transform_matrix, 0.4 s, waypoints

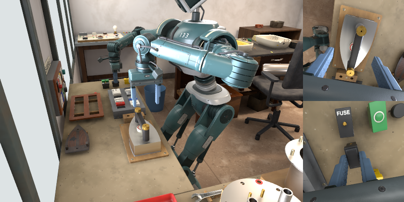R 372 -333 47, 2 -1 -100, -9 -100 1, 23. L 399 297 195, 0 0 -100, 99 -11 0, 75. Base. Camera 649 979 560, -33 -83 -45, -93 37 0
right matrix: 0.996 -0.087 0.015 0.372 -0.087 -0.996 -0.010 -0.333 0.016 0.008 -1.000 0.047; gripper: 0.023
left matrix: 0.113 0.994 0.001 0.399 0.994 -0.113 0.003 0.297 0.004 0.001 -1.000 0.195; gripper: 0.075
base: 0.000 0.000 0.000

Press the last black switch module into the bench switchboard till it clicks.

right matrix: 0.996 -0.087 0.016 0.380 -0.087 -0.996 -0.010 -0.290 0.017 0.008 -1.000 0.100; gripper: 0.015
left matrix: 0.113 0.994 0.001 0.400 0.994 -0.113 0.003 0.296 0.003 0.001 -1.000 0.195
